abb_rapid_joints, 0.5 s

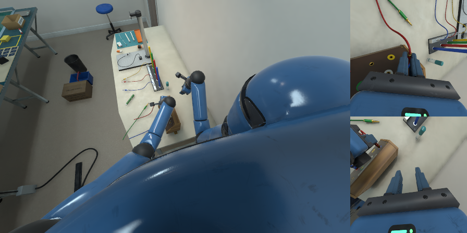R joints 21 6 119 12 -99 121, 519 -334 1038, 46 5 -88, 61 -74 28, 36. L joints -49 30 58 -32 -69 -63, 565 -172 925, 60 7 -80, 72 -49 49, 11. Torso joints 780. Camera 87 -34 1685, 39 -21 -90, -49 -87 0
T_ROB_R: MoveAbsJ [20.9,6.0,118.6,12.3,-99.2,121.1], vmax, fine, tool0;
T_ROB_R: g_MoveTo 36.3;
T_ROB_L: MoveAbsJ [-48.8,30.3,58.5,-31.8,-68.8,-63.0], vmax, fine, tool0;
T_ROB_L: g_MoveTo 10.5;
Set_torso [779.9];

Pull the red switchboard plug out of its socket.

T_ROB_R: MoveAbsJ [21.1,6.1,118.5,12.4,-99.1,121.0], vmax, fine, tool0;
T_ROB_L: MoveAbsJ [-44.9,25.4,70.5,-27.3,-74.0,-69.4], vmax, fine, tool0;
T_ROB_L: g_MoveTo 0.4;
